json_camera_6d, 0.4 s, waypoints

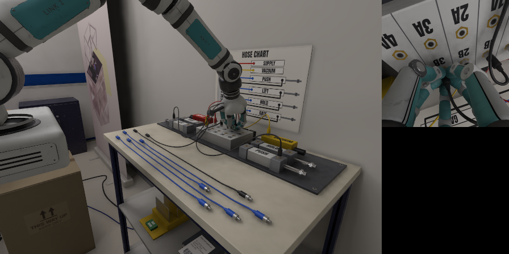R 185 -4 839, 22 75 62, 47 -64 61, 8, tips 0 -12 143, 11 -3 145, 7 9 144, -8 9 144, -11 -3 146. Base. Camera 324, -1 -95 -30
{"arm": {"position": [0.185, -0.004, 0.839], "rotation": [-0.852, -0.155, 0.500, 0.472, -0.638, 0.608], "gripper": 0.008, "thumb": [0.000, -0.012, 0.143], "index": [0.011, -0.003, 0.145], "middle": [0.007, 0.009, 0.144], "ring": [-0.008, 0.009, 0.144], "little": [-0.011, -0.003, 0.146]}, "base": [0.000, 0.000, 0.000]}

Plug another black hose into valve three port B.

{"arm": {"position": [0.184, 0.002, 0.841], "rotation": [-0.852, -0.154, 0.500, 0.472, -0.638, 0.609], "gripper": 0.012, "thumb": [0.000, 0.005, 0.131], "index": [-0.020, 0.007, 0.119], "middle": [-0.011, -0.015, 0.121], "ring": [0.011, -0.015, 0.121], "little": [0.021, 0.006, 0.120]}, "base": [0.000, 0.000, 0.000]}
